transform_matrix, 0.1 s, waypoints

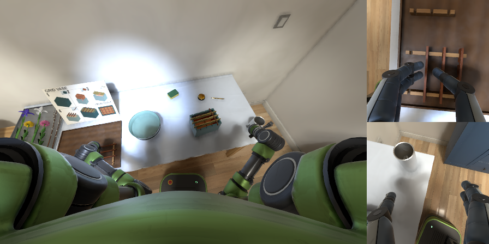R 381 -446 218, 19 -49 -85, -86 -49 9, 126, tips 0 -75 146, 12 74 147, -12 74 147. L 291 577 73, -13 30 -95, 98 19 -7, 17, tips 0 18 145, 12 -16 146, -12 -16 147. Base. Camera 96 1 909, 48 0 -88, 0 -100 0
right matrix: 0.463 -0.865 0.193 0.381 -0.718 -0.494 -0.490 -0.446 0.520 0.088 -0.850 0.218; gripper: 0.126; thumb: 0.000 -0.075 0.146; index: 0.012 0.074 0.147; middle: -0.012 0.074 0.147
left matrix: -0.159 0.979 -0.125 0.291 0.935 0.190 0.300 0.577 0.318 -0.070 -0.946 0.073; gripper: 0.017; thumb: 0.000 0.018 0.145; index: 0.012 -0.016 0.146; middle: -0.012 -0.016 0.147
base: 0.000 0.000 0.000

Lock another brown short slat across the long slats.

right matrix: 0.465 -0.863 0.195 0.381 -0.718 -0.497 -0.488 -0.447 0.518 0.087 -0.851 0.217
left matrix: -0.176 0.974 -0.142 0.284 0.929 0.212 0.305 0.580 0.327 -0.078 -0.942 0.059
